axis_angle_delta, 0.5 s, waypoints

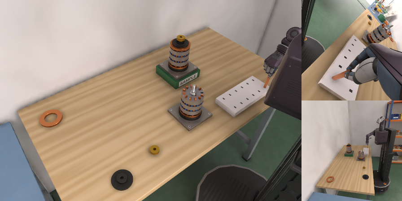R 167 -307 113, 0 0 -100, 27 96 0, 0, tips 12 32 104, 14 45 105, 5 36 56, -8 34 50, -18 33 45. Base. Camera 65 772 891, 42 -55 -72, -79 -61 0

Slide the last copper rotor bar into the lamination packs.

position: 0.1 0.0 1.1; gripper: 0.0; thumb: 0.2 1.4 -0.5; index: 0.2 -1.3 -0.5; middle: 0.0 0.1 -0.3; ring: 0.0 0.0 -0.2; little: 0.0 0.1 -0.2
base: 0.0 0.0 0.0
